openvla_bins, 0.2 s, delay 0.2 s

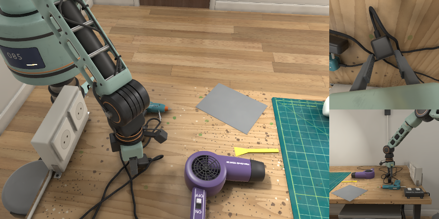R -86 145 693, -3 69 72, 25 70 -66, 46. Camera 629, -2 -68 -74

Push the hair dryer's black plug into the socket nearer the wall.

128 124 123 128 128 128 139
